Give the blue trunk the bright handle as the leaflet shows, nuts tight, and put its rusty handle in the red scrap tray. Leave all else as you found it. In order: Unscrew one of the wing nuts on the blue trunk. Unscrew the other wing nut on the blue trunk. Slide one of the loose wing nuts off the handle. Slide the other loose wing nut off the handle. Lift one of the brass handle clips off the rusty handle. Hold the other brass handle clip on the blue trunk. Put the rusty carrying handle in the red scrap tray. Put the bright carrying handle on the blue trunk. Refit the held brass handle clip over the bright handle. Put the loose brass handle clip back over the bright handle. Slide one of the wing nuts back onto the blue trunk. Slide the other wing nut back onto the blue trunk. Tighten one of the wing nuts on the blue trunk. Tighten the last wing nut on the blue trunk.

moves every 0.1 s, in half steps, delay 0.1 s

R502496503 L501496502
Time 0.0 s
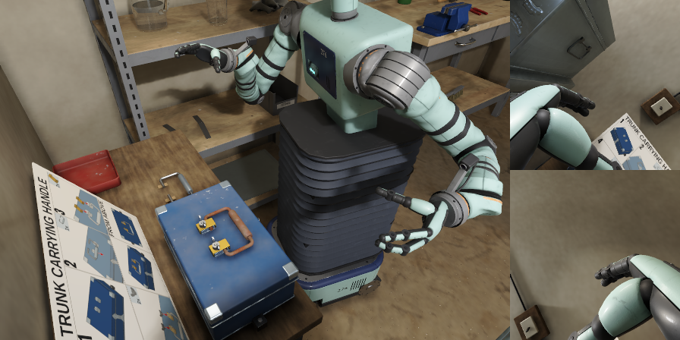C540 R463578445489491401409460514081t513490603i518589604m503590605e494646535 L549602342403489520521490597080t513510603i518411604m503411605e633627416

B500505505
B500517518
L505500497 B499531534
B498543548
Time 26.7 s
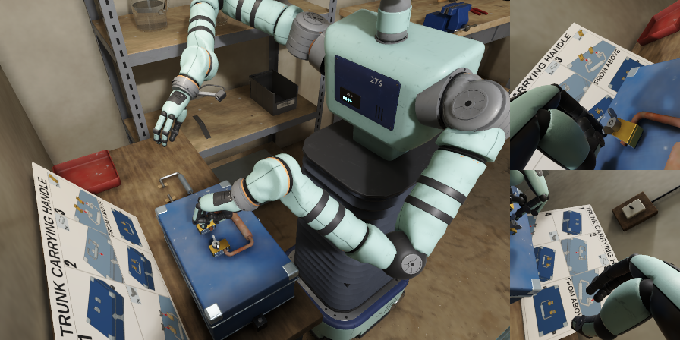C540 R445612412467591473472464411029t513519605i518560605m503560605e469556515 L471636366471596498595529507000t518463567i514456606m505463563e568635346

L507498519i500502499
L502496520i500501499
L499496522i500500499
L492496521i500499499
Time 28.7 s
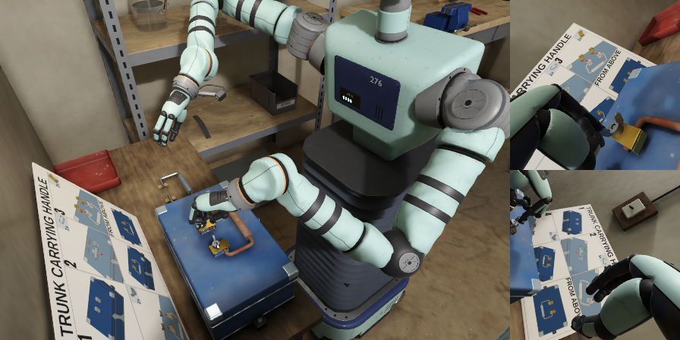C540 R445613412467591473472464411029t513519605i518560605m503560605e469556514 L470635365471596498595529506000t518463567i513451607m505463563e566635347

L517498509i499500499
L511498515i500501499
L507496519i500503499
L503496524i500503499
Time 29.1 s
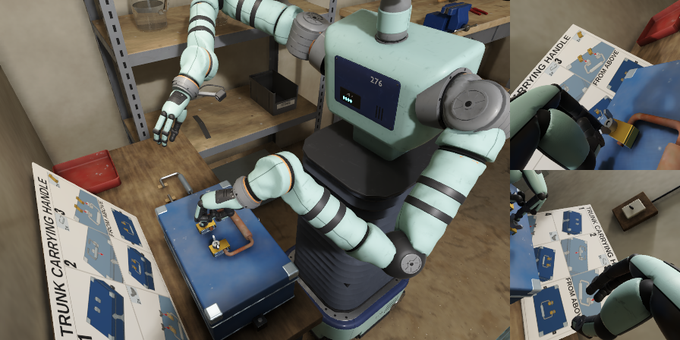C540 R445612412467591473472464411029t513519605i518560605m503560605e470556514 L472635367471596498595529507000t518463567i513451607m505463563e568636347

L496498528i500503498
L490496534i500504498
R500496507500500500500 L486498539i501505498
R499498510 L480498542i501505498
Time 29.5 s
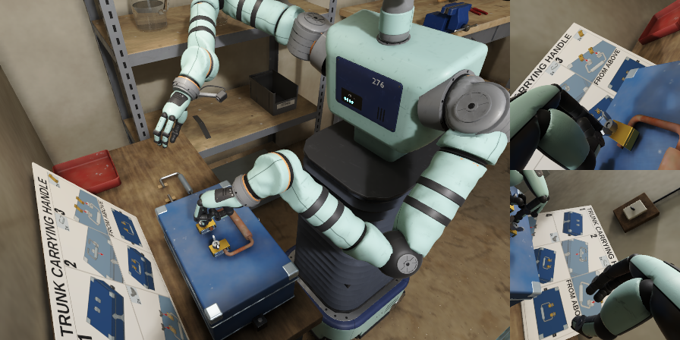C540 R445612411467591474472464411029t513519605i518560605m503560605e469556514 L471635367471596496595529508000t518463567i513454606m505463562e566636349

L477498544i501505498
L476498542i500503498
L477498539i500500499
L484498516i500501499
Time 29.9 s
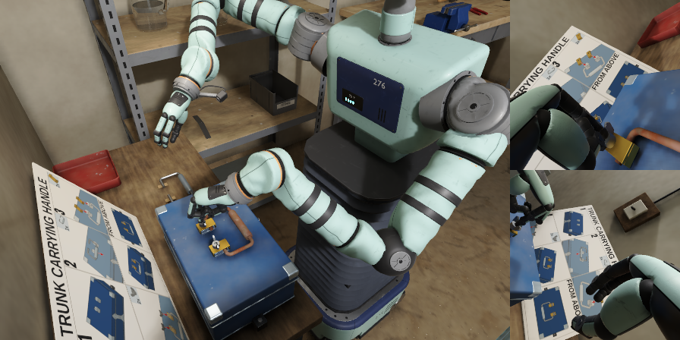C540 R445612411467591474472464411029t513519605i518560605m503560605e470556515 L467635369471596497595529508000t518463567i515462604m505463562e563635350

L491500505i499494501
L493500500
L497500495i498492502
L505500488i499493501
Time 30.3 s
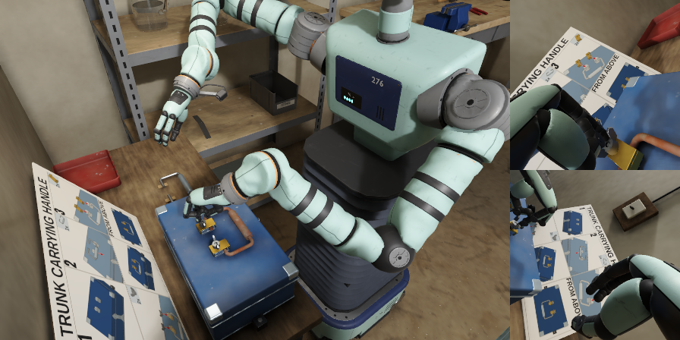C540 R445612412467591474472464411029t513519605i518560605m503560605e470556515 L466635369471596498595529506000t518463568i515462604m505463562e562634349

L513498483i499495501
L520496483i499494501
L523496489
L520496495i499495501
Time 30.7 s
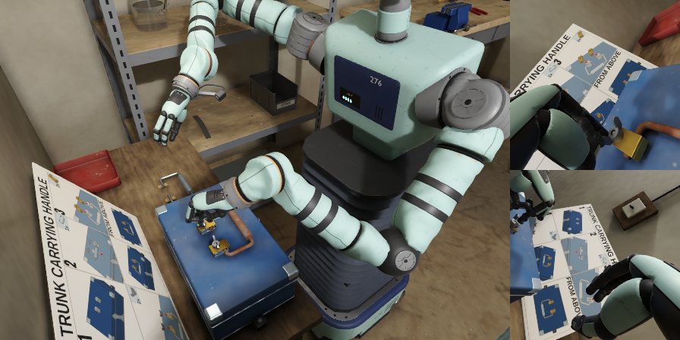C540 R445613412467591474472464411029t513519605i518560605m503560605e469556515 L468635366471596498595529506000t518463567i514459605m505463562e565634347

L519496501i500499500
L517498506
L516498511i500503499
L512496516
